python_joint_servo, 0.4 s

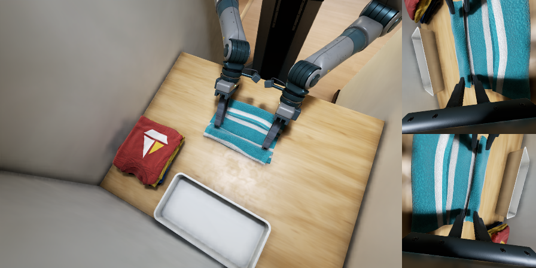R joints -12 5 -23 110 -21 -62 -54, 493 -145 45, 65 -6 -75, 75 -12 66, 25. L joints -2 7 -34 103 -12 -60 -61, 529 48 45, 64 -15 -75, -74 11 -66, 26. Torso joints 920. Camera 789 -23 812, -27 -21 -94, -31 94 -12
right.servo_j([-0.201, 0.088, -0.405, 1.917, -0.373, -1.078, -0.943])
right.gripper.move(0.025)
left.servo_j([-0.033, 0.128, -0.590, 1.804, -0.202, -1.039, -1.072])
left.gripper.move(0.026)
torso.move(0.920)

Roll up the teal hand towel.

right.servo_j([-0.024, 0.066, -0.349, 1.907, -0.123, -1.467, -1.074])
right.gripper.move(0.033)
left.servo_j([0.140, 0.074, -0.560, 1.757, 0.007, -1.420, -1.153])
left.gripper.move(0.032)
